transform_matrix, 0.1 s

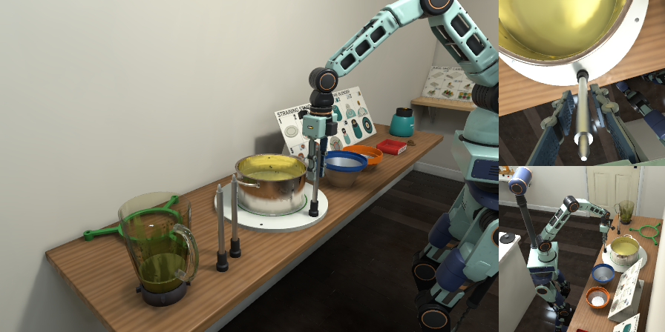R 514 235 153, -1 1 -100, -40 -91 -1, 31. Base. Camera 362 1216 564, 33 -87 -37, -93 -36 0
matrix: 0.915 -0.404 -0.007 0.514 -0.404 -0.915 0.009 0.235 -0.009 -0.005 -1.000 0.153; gripper: 0.031
base: 0.000 0.000 0.000

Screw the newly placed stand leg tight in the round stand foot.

matrix: 0.916 -0.402 -0.006 0.514 -0.402 -0.916 0.008 0.235 -0.009 -0.005 -1.000 0.153; gripper: 0.000
